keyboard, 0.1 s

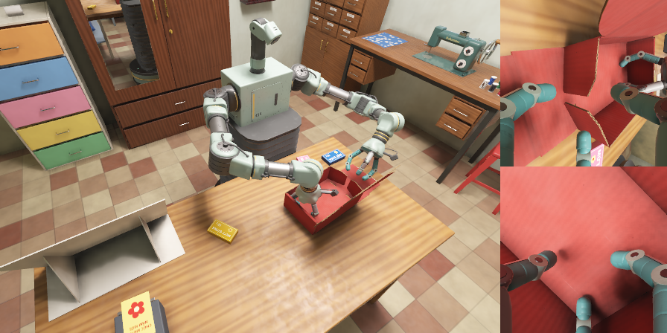R 236 853 631, 18 96 19, -65 26 -72, 66, tips 0 -41 147, 35 21 147, -35 21 146. L 444 788 745, -52 67 -53, -26 -72 -65, 67, tips 0 41 147, 36 -21 147, -36 -21 147. Base. Camera 876, 0 71 70, 100 -1 0

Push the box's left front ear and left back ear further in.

R> z10 L> a18 f3 s9 k1 q1
